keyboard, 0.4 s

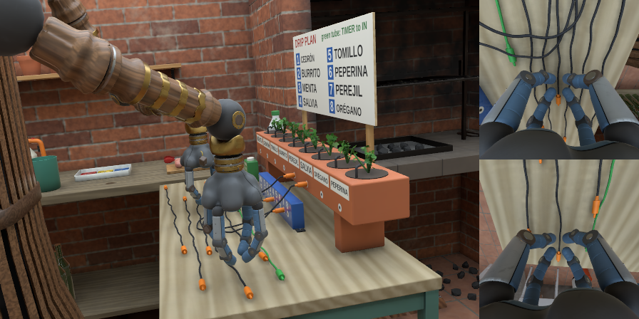R -38 372 850, -1 100 0, 88 1 -48, 25, tips 0 -22 179, 23 0 179, 0 23 179, -23 0 179. L -148 391 1350, 0 100 0, -57 0 -82, 26, tips 0 23 179, 23 0 179, 0 -22 179, -23 0 179. Base. Camera 434, -2 20 98, 100 9 0

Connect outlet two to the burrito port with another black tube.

R> a1 f16 s3
